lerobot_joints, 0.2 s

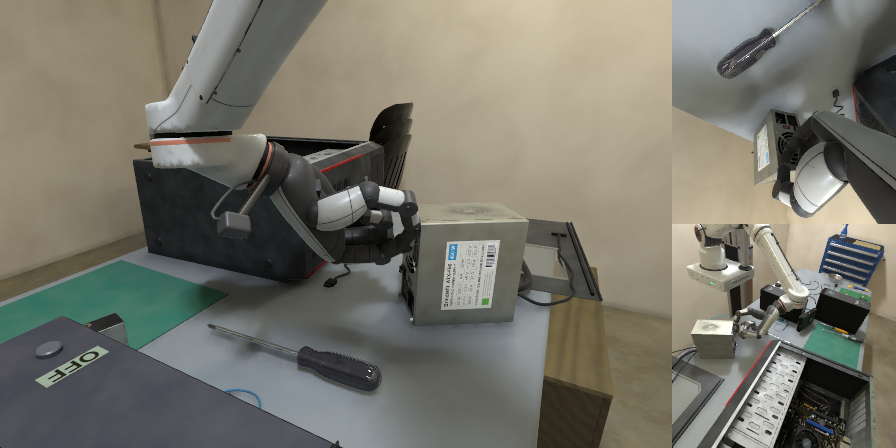R joints -74 60 66 -87 106 -44, 423 460 144, 50 -86 1, 46 26 -85, 0, tips 24 54 154, 27 75 156, 9 62 100, -14 57 89, -30 57 80. Torso joints 491. Camera -50 318 314, 82 46 -33, 49 -87 -1
{"j1.pos": -73.9, "j2.pos": 60.1, "j3.pos": 66.2, "j4.pos": -86.7, "j5.pos": 106.3, "j6.pos": -44.4, "grip.pos": 0, "thumb_x.pos": 24.5, "thumb_y.pos": 54.5, "thumb_z.pos": 154.1, "index_x.pos": 27.1, "index_y.pos": 75.1, "index_z.pos": 156.0, "middle_x.pos": 9.3, "middle_y.pos": 61.7, "middle_z.pos": 99.9, "ring_x.pos": -13.9, "ring_y.pos": 57.0, "ring_z.pos": 89.3, "little_x.pos": -30.0, "little_y.pos": 56.5, "little_z.pos": 80.3, "t1.pos": 491.4}

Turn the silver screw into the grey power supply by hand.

{"j1.pos": -76.3, "j2.pos": 57.9, "j3.pos": 74.3, "j4.pos": -96.2, "j5.pos": 103.7, "j6.pos": -20.9, "grip.pos": 0, "thumb_x.pos": 25.3, "thumb_y.pos": 58.4, "thumb_z.pos": 153.2, "index_x.pos": 27.5, "index_y.pos": 71.7, "index_z.pos": 155.1, "middle_x.pos": 9.3, "middle_y.pos": 61.8, "middle_z.pos": 97.0, "ring_x.pos": -14.0, "ring_y.pos": 57.6, "ring_z.pos": 86.5, "little_x.pos": -30.0, "little_y.pos": 57.4, "little_z.pos": 77.8, "t1.pos": 491.2}
